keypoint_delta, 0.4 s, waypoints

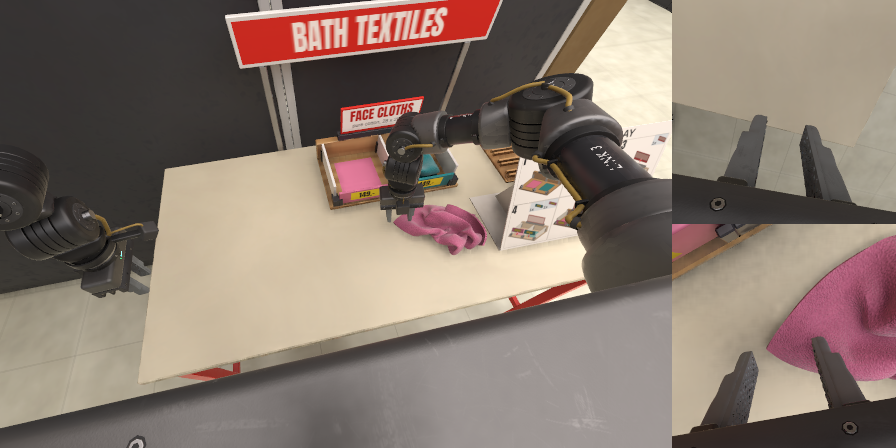R 184 686 451, 14 99 0, 99 -14 -2, 47. L -394 548 206, 0 100 0, 27 0 -96, 30. Base. Head -12 58. Camera 720, 0 85 53, 100 0 0

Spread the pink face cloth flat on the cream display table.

R503520499499500500499500500 L500500500 B500500500
